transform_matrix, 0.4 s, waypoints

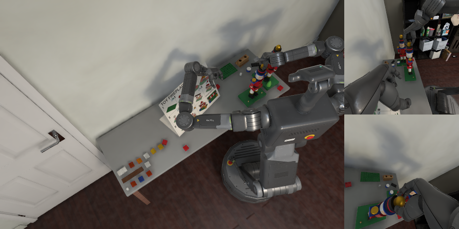R 422 -7 368, 1 1 -100, 97 -23 1, 22, tips 16 27 124, 24 64 125, 6 64 125, -10 42 56, -22 42 51. L 351 297 380, -39 -33 -86, -64 77 0, 39, tips 15 -9 124, 15 -84 125, 6 -43 74, -10 -40 66, -22 -39 60. Base. Camera -483 598 1684, 46 0 -89, -15 -99 -8
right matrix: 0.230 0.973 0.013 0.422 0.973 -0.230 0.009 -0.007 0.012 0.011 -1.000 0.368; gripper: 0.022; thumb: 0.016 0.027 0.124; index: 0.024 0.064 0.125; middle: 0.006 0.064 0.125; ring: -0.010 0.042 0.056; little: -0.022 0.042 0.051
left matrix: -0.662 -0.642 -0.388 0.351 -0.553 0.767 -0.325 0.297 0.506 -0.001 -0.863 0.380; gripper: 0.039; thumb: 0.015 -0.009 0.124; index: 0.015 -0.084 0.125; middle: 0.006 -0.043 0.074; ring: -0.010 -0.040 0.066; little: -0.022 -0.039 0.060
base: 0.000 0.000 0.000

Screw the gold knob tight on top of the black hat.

right matrix: 0.192 0.981 0.011 0.422 0.981 -0.192 0.007 -0.006 0.009 0.009 -1.000 0.369; thumb: 0.016 0.026 0.124; index: 0.024 0.065 0.125; middle: 0.005 0.065 0.125; little: -0.021 0.041 0.052
left matrix: -0.662 -0.642 -0.387 0.351 -0.554 0.767 -0.325 0.297 0.505 -0.001 -0.863 0.380; middle: 0.006 -0.043 0.073
